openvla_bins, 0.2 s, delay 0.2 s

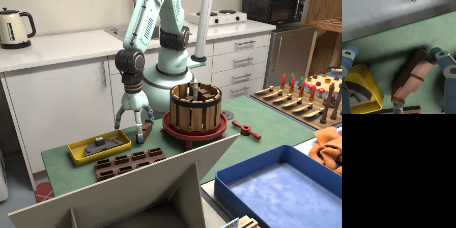R -122 52 1071, 5 89 46, 97 8 -25, 129, tips 0 -82 147, 60 32 151, -60 32 151. Base. Camera 576, -1 -88 -47

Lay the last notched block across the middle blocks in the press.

130 96 110 128 125 126 205 128 128 128 128 128 128 128 128 128 128 128 128
